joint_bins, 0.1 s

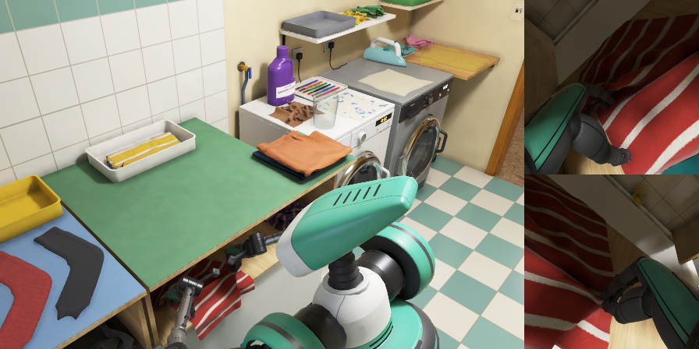R joints 87 37 -96 80 34 -47 72, 676 -159 589, 5 2 -100, 100 -4 5, 0, tips 14 38 124, 23 49 125, 6 50 124, -10 43 56, -22 42 51. L joints 74 24 -75 72 34 -54 52, 670 74 580, -3 -2 -100, -99 10 3, 78, tips 15 -1 125, 24 -92 126, 7 -94 125, -10 -41 66, -21 -39 60. Torso joints 107. Base. Camera -219 598 1791, 58 -59 -55, -71 -70 0

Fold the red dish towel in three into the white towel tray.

128 128 128 128 128 128 128 0 128 128 128 128 128 128 128 128 128 128 128 128 128 128 128 126 126 128 129 119 124 139 207 128 128 128 128 128 128 127 129 128 128 128 128 128 128 128 128 128 128 128
